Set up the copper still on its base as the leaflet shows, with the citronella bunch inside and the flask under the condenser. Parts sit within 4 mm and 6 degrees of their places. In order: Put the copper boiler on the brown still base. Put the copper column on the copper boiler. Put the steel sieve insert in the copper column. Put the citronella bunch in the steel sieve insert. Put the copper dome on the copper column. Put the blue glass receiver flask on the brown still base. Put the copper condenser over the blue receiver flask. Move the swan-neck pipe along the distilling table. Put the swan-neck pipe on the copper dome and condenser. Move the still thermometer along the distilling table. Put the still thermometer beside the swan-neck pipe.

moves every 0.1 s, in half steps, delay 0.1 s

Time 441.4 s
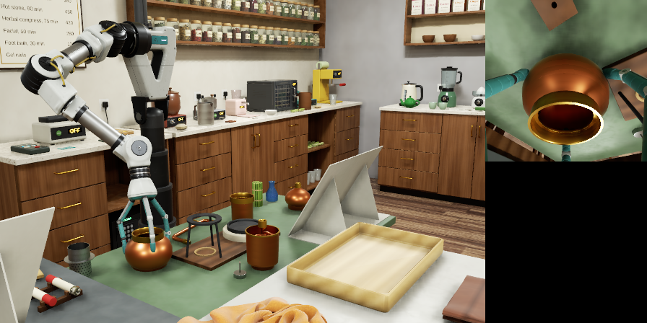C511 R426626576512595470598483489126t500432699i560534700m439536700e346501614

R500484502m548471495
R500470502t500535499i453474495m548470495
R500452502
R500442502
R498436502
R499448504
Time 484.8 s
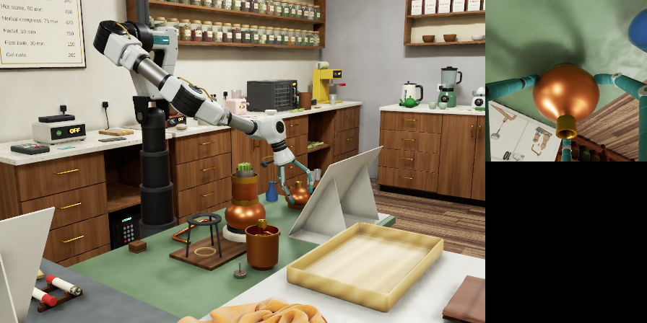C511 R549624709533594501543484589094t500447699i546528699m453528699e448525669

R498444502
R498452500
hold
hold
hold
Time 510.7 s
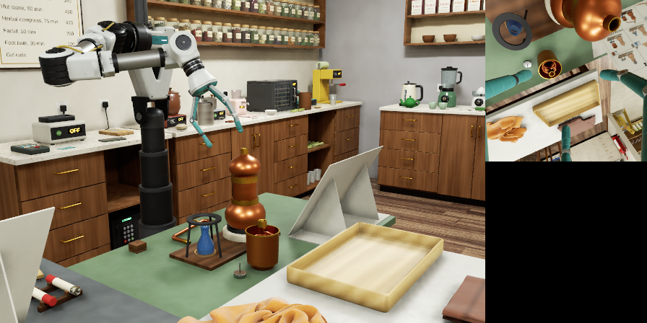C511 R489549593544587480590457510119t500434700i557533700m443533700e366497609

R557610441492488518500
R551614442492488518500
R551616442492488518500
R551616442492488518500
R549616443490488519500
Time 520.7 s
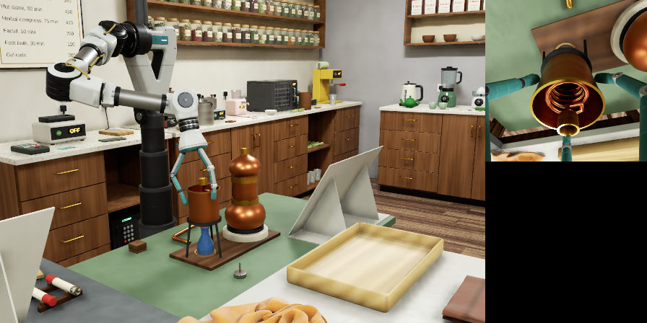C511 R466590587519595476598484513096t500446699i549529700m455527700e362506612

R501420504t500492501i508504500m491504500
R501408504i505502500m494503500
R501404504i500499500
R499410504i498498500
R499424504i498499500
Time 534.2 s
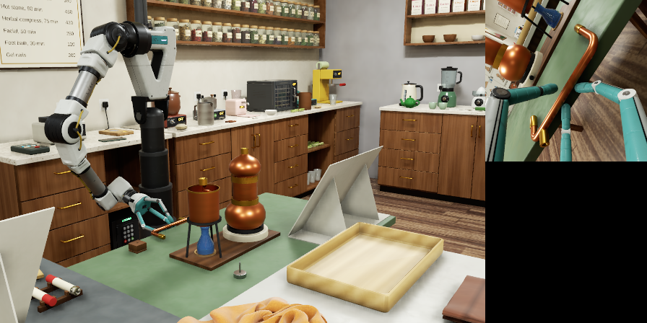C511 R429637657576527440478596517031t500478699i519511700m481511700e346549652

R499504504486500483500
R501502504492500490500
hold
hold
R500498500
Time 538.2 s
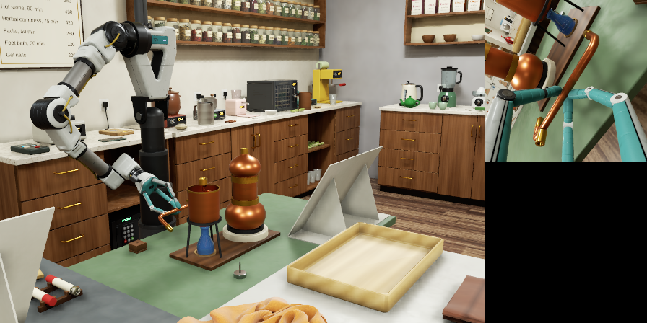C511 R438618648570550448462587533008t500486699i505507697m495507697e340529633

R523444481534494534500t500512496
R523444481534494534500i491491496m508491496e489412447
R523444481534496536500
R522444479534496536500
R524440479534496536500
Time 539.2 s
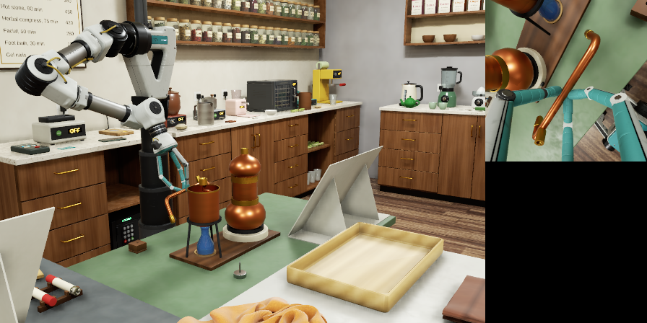C511 R446595638535593487428535560008t500486699i504507697m495507697e343498614

R541370454531496532500i492492496m508492496
R541364454529496529500
R541362454526496527500
R543362452526496525500
R545362452526496525500e573448476
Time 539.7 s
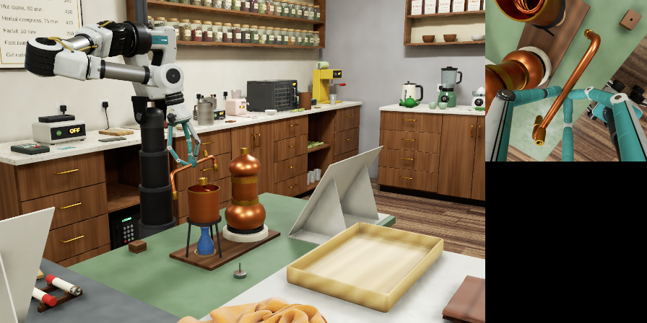C511 R454570629516599506422509562008t500486699i504507697m495507697e353486608

R548368449523498524500e581450479
R563388442519498521500
R580414432514498516500
R592446425
R597470426
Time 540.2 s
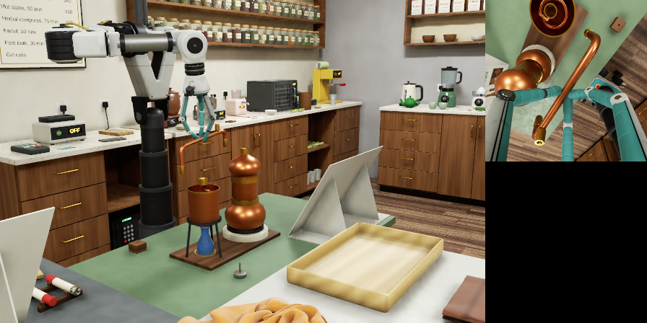C511 R466550616503598519421491560008t500486699i504507697m495507697e373479605

R585486437
R567492451500500500500
R540494469
R519496486
hold
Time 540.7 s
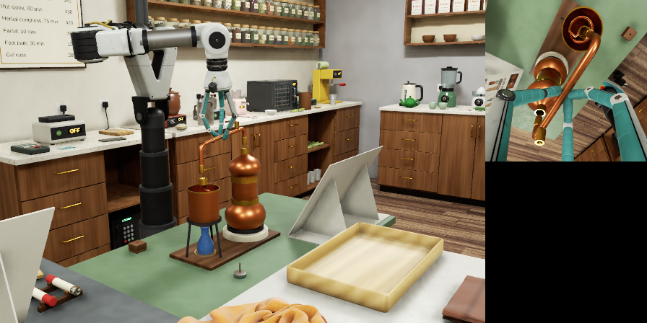C511 R479548606502598520421489560008t500486699i504507697m495507697e387479606

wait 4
R499496504
hold
hold
R499502504504498501500
R497508505509496502500
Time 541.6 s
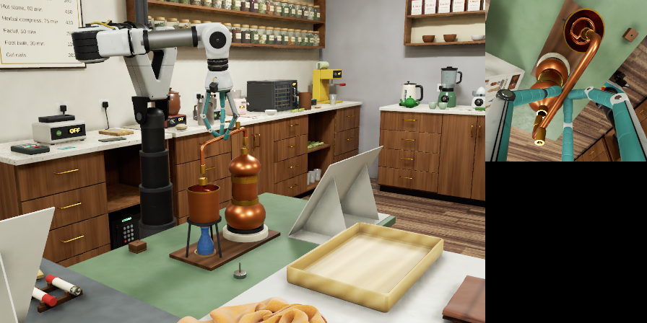C511 R479549606502598520421489560008t500486699i504507697m495507697e387479606

R497514505
R498516502e506502501
R499516504
R499516504
R499516504
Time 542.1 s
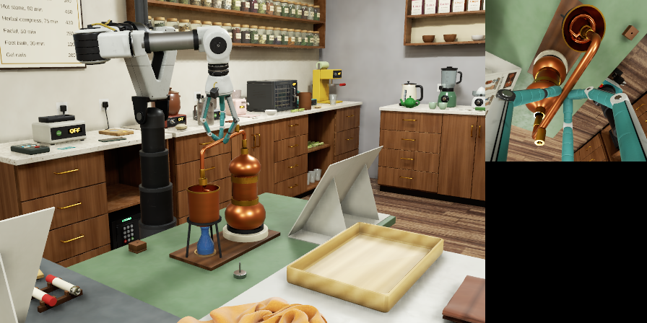C511 R479552607501597524420486558008t500486699i504507697m495507697e388480606

R498518502
R498516502
R501516504
hold
hold
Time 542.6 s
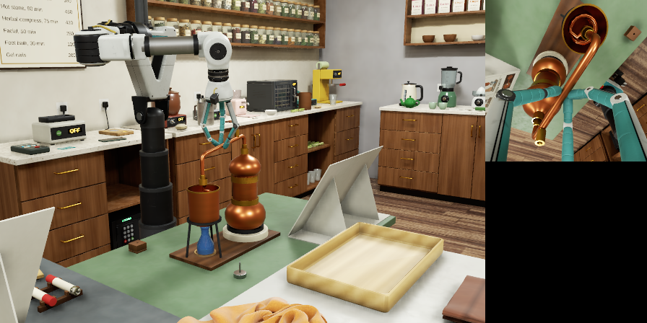C511 R479556607501597524420486558008t500486699i504507697m495507697e388482606

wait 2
R499498504t500509497i494493497m506494497
Rt500503499i498498499m502498499
Rt500499500i501500500m499500500
Rt500499500i501501500m499501500
Rt500499500i502501500m498501500
Rt500498500i502501500m498501500
Rt500494500i508503501m493503501
Rt500491500i512504501m489504501
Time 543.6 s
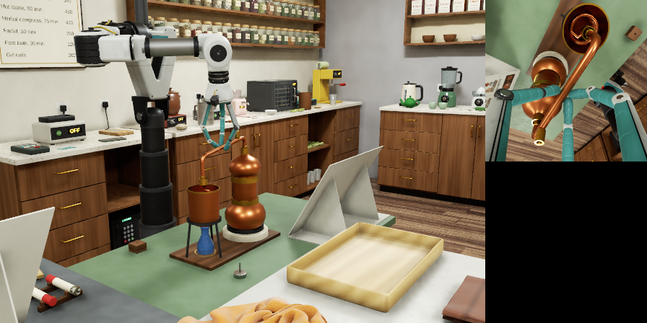C511 R479556607501597523420486558014t500482699i507508698m492508697e388482606

Rt500494500i511503501m489503501
Rt500498500i507502501m492502501
R498494502i504501501m496501501
R499486504
R499474504
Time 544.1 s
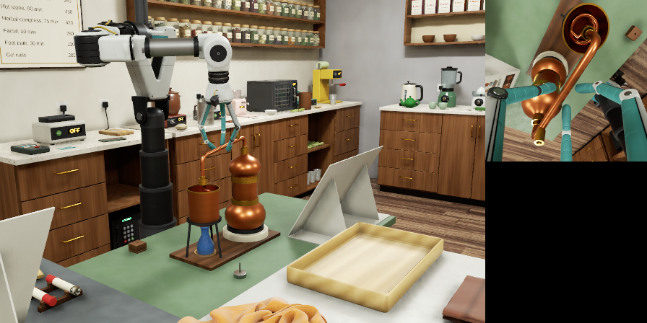C511 R479556607501597523420486558035t500475699i520512699m480512699e388482606

R501464504
R501454504
R501440504
R499426504
R499422504
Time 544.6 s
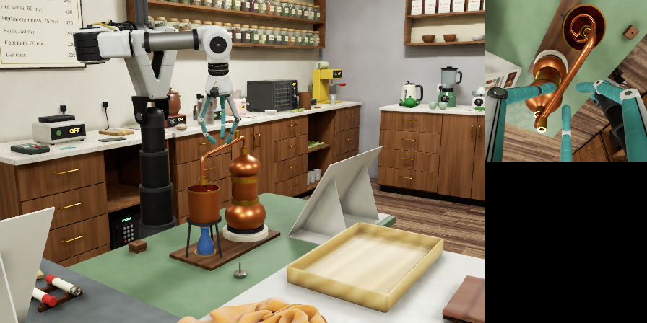C511 R479548607501597523420486558036t500475699i521512699m479512699e388479606

R499428504e506470499
R499450504e506476499
hold
hold
hold
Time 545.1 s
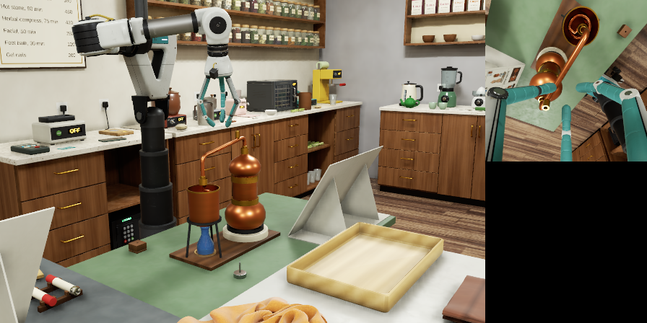C511 R479538607501597523420486558036t500475699i521512699m479512699e388474606

hold
hold
B503498505
B511490519
B523481537
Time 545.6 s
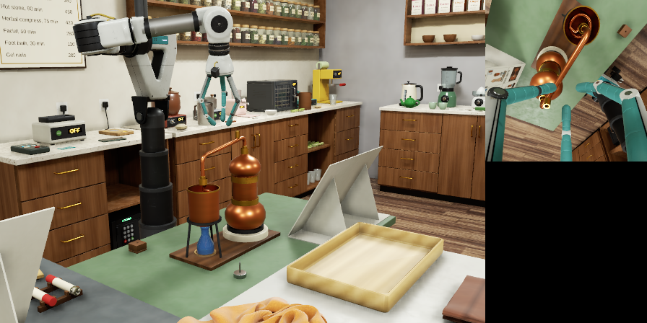C511 R483537607500597523419487556036t500475699i521513699m479512699e392474603

B531473550
B534471555
B531474550
B523482536
B511492518
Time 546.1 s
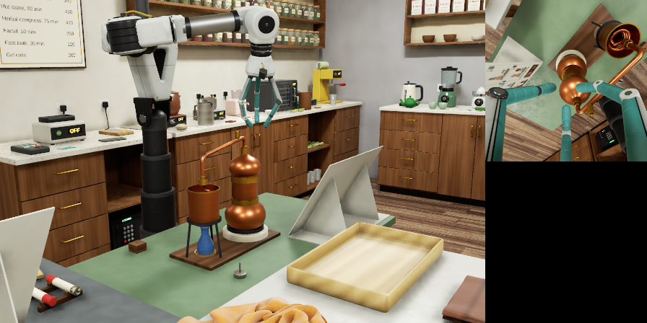C511 R510538600496597524410486541036t500475699i521512699m479512699e422474583

hold
hold
hold
hold
hold
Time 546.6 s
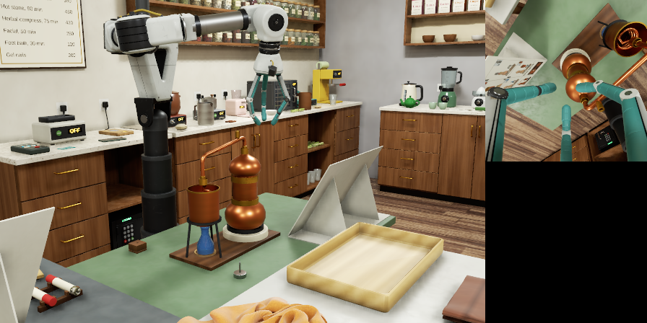C511 R513537604495597523410486541036t500475699i521512699m479512699e424474584

hold
hold
hold
hold
hold
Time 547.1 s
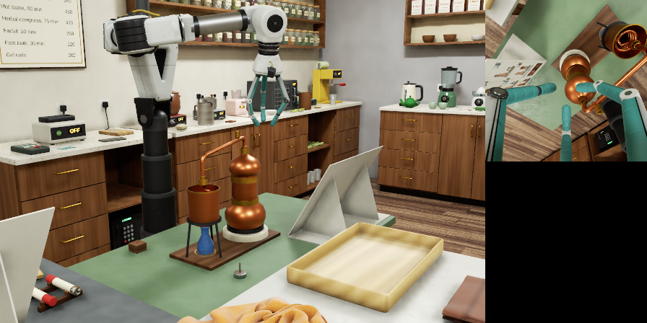C511 R512538603496597523410486541036t500475699i521512699m479512699e423474583

hold
hold
R495506497498510500500t500497500i503501500m497501500
R494518491498520502500t500492500i507504500m493504500
R488532484497532505500
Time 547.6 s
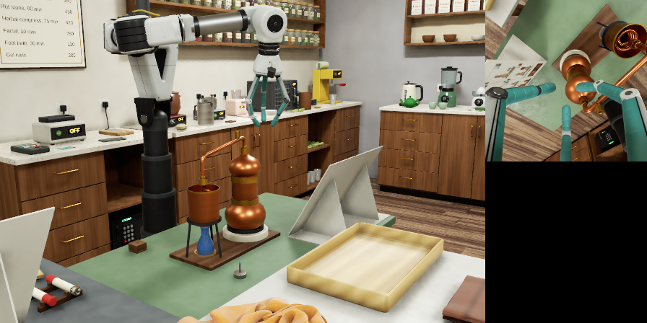C511 R512539602496597523412486545042t500472699i524514700m477514699e423475583

R487540478497540507500
R484546475495544507500
R486548474495548507500
R486548474495550507500
R486548472495550507500
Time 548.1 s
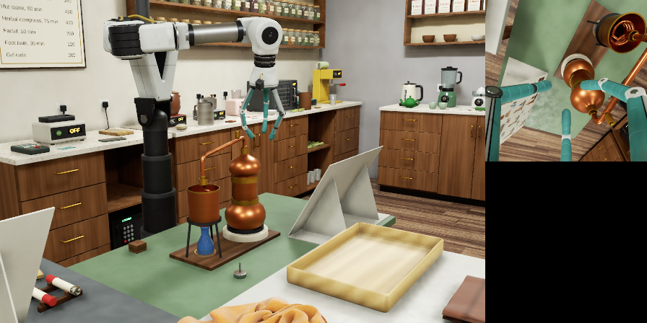C511 R510548597498598521430484569052t500468699i528516700m472516699e419478582

R484548473495550507500
R484548473495550505500e476514495
R484550473493550506500e481514496
R486550472495550507500e483512497
R486548472495550507500
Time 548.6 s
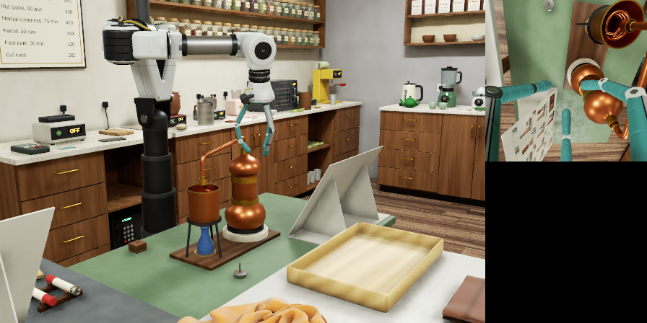C511 R507559590501598518459484590052t500468699i528516700m472516699e415481581

R486550474495550507500
R486550474495550507500
R486550472493550508500
R486548472495550507500
R486550472495550507500
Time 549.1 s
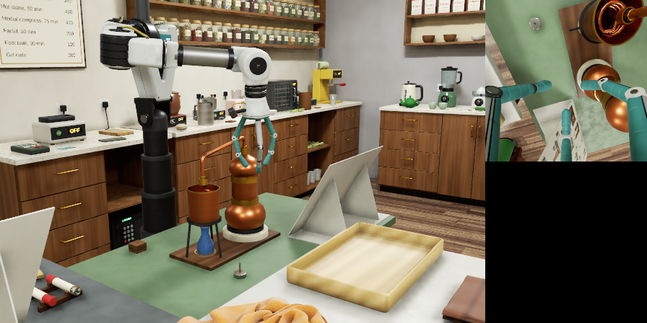C511 R505569584501599515493485599052t500468699i528516700m472516699e413485581

R484548473495550505500
R484550473495550505500
R484548473495550505500
R486548472497550505500e498514502
R486550472497550503500
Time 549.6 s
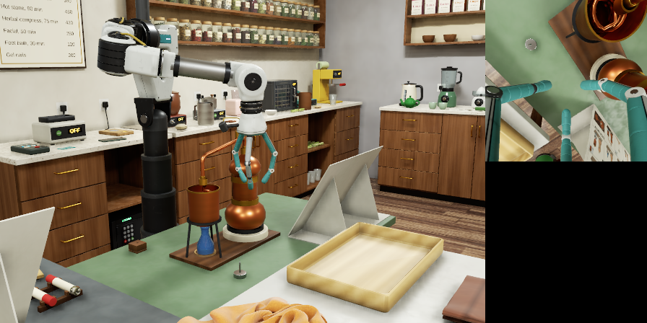C511 R502580577502599512528488595052t500468699i528516700m472516699e411488581

R486548472497550503500
R484550473497550503500
R486550474498550500500
R486548472498552500500
R486548472498552500500
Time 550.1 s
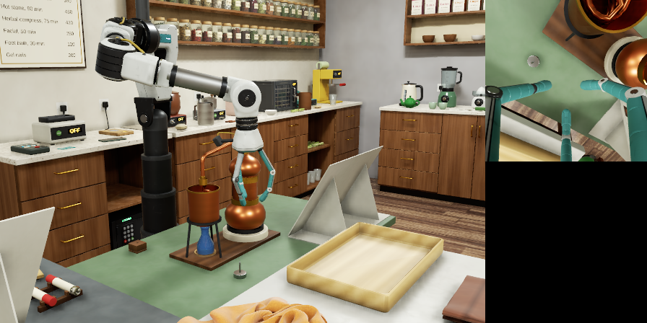C511 R500590571504599510560490579052t500468699i528516700m472516699e409492582

R484548473496552501500
R484550473496550501500
R486550474498550500500
R486550474498550500500
R486548472498550500500e505518505
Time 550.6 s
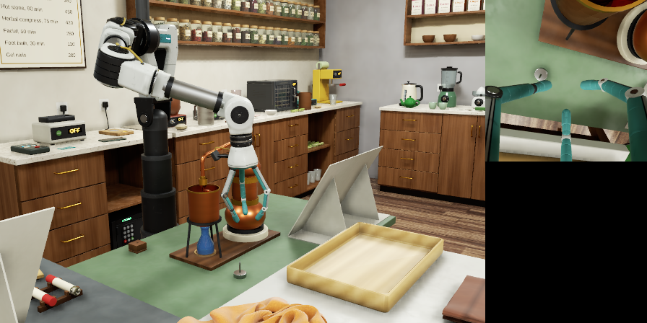C511 R497601565506600507584491553052t500468699i528516700m472516699e409496583

R484548473498550500500
R486548472498550500500
R486548472498552500500
R486550474496552501500
R486548474496550501500
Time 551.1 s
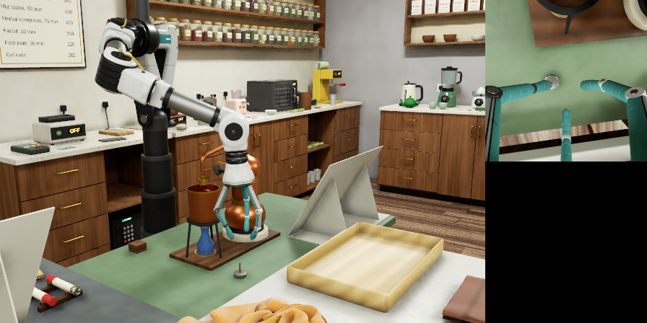C511 R494612558507600503598493520052t500468699i528516700m472516699e410500584

R486546474496548501500
R486544474498546500500
R488538480498540500500
R491528486498532500500
R494516491
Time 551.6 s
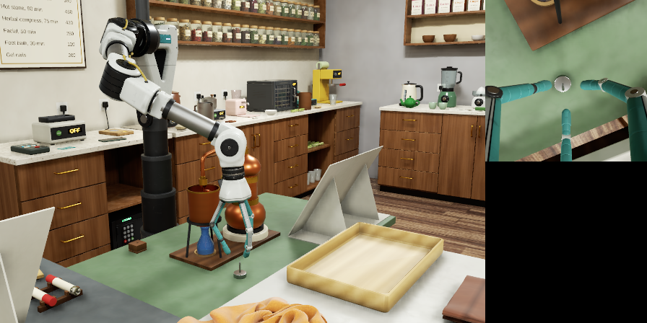C511 R492621553507600500599493490052t500468699i528516700m472516699e412505586

hold
hold
hold
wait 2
R499520506t500502500i498499500m501499500
R501542506t500504499i494496499m505497499
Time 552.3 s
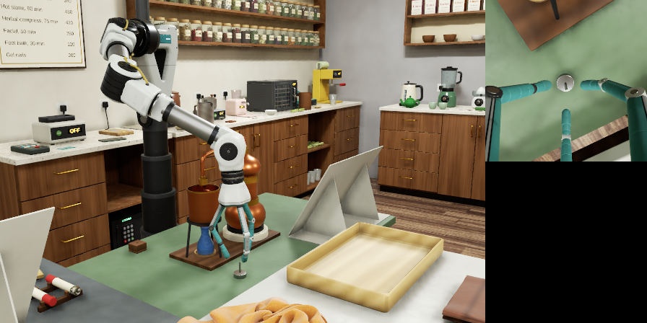C511 R492622552507600499599493487051t500468699i527516700m472516699e412506587

R501562506t500502500i499499500m501499500
R501564504500502498500t500505499i494496498m506496499e538536527
R499554504t500499501i502501501m498501501
R497538503
R497522503i504502501m497502501
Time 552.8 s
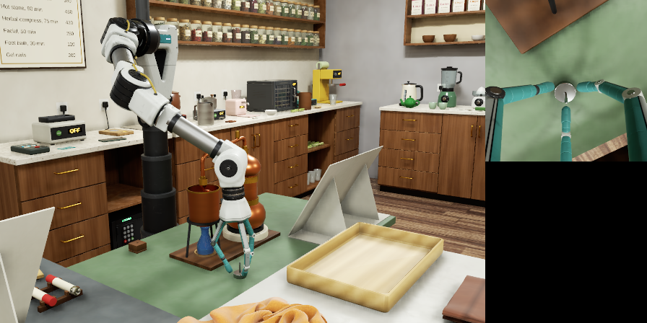C511 R492634553507600500599493486045t500470699i525514700m475514699e418512591

hold
hold
hold
hold
Rt500505500i495497500m505497500
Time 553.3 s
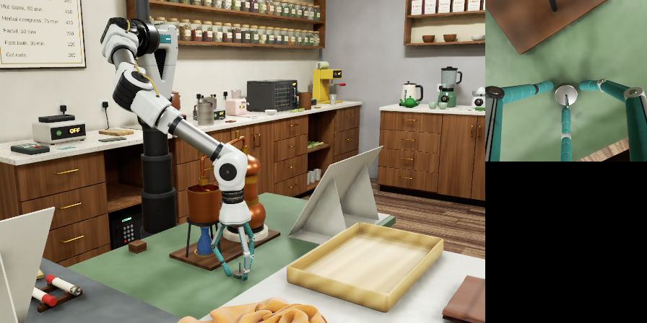C511 R492635552507600499599493486047t500470699i526515699m474515700e419513592

Rt500511500i490495500m510494500
Rt500511500i490494500m510494500
Rt500505500i496498500m505497500
Ri496498498m504498498
R501502504t500507498i489494496m511494496
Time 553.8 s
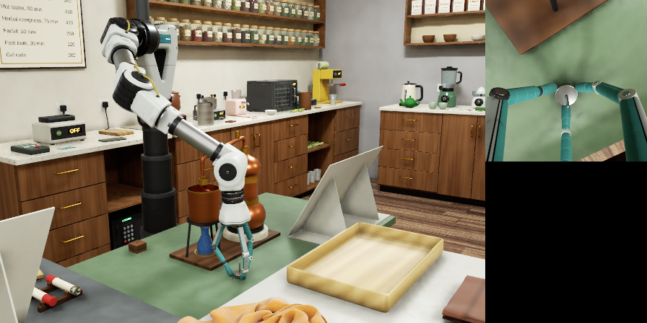C511 R492635552507600499599493486033t500477699i520511700m481511700e419513592

Rt500512496i483490493m517491493
Rt500514496i482490494m518491494
R501494504
R499482504t500512497
R499468504
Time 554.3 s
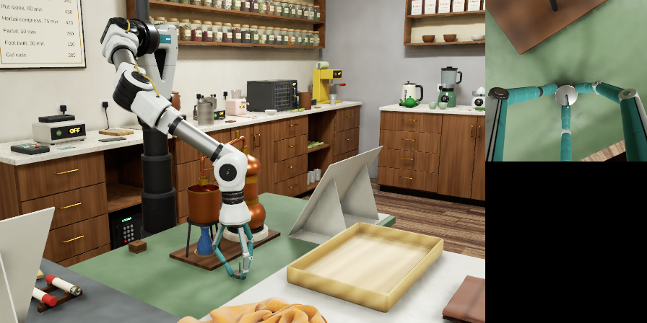C511 R492635553507600499599493486030t500479698i519511699m482510699e418513591

R499454504
R499450504
R498448502
R499456504
R498470502
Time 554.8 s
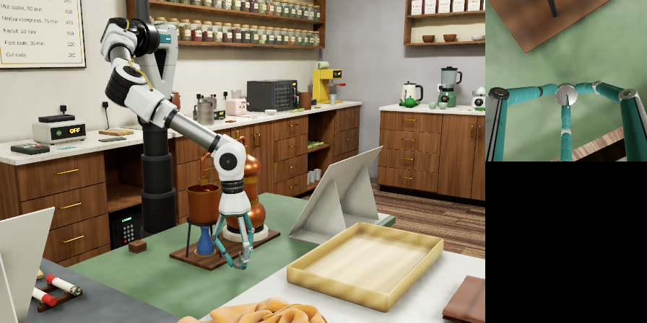C511 R492627552507600499599493486030t500478698i519511699m482510699e414508588

hold
hold
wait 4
R496494501
hold
hold
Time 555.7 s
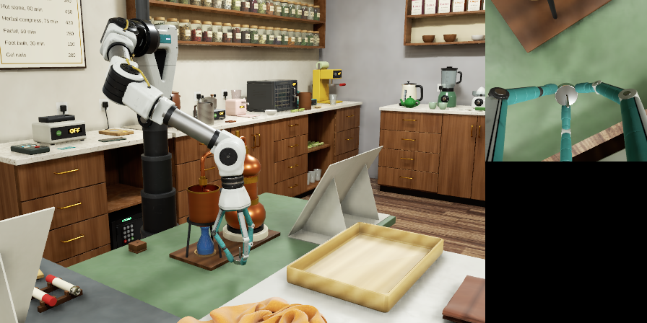C511 R492625552507600499599493486030t500479698i519511699m482510699e413507587

hold
hold
R490470502500502500500
R478442501500506500500
R465406499500508500500
R455384499500510500500e429434466
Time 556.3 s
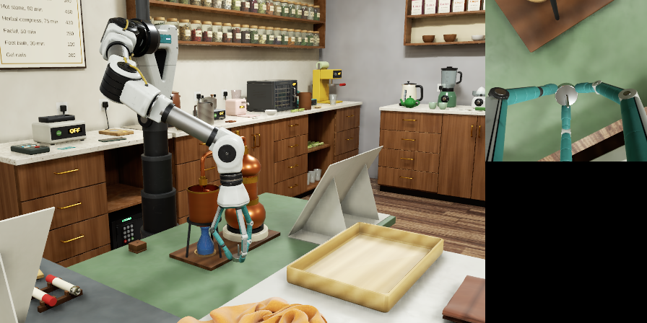C511 R490620552507600499598493484030t500479698i519511699m482510699e407503584

R451368498500510500500
R446362497500512502500
R445358499500512502500
R443358502500512502500
R435364514500512502500
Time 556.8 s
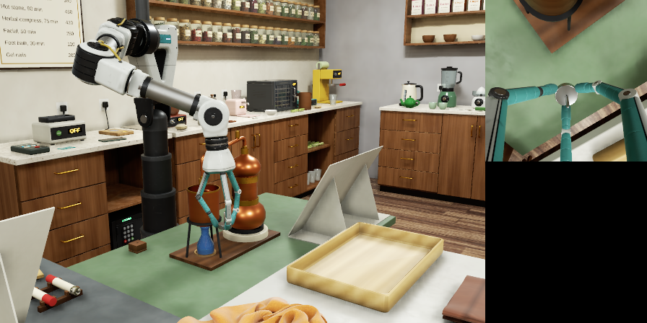C511 R480594551507600498597493477030t500479698i519511699m482510699e390489579

R427376530500514500500
R414398555500514500500
R406422579500514502500
R402450598500512502500
R403474611500512502500
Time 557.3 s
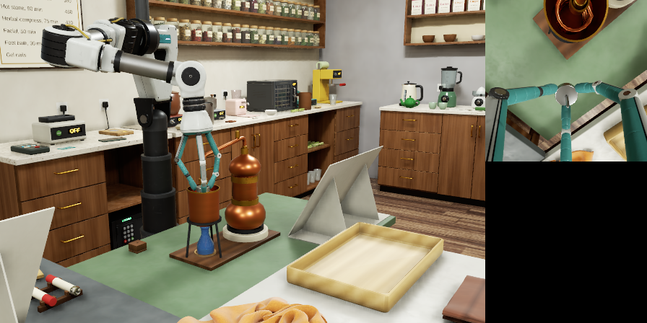C511 R464573559507600496594492468030t500479698i519511699m482510699e369479580

R404492616500512502500
R407504620500512500500
R411518621500512500500
R417534620502514500500
R427556618502514502500
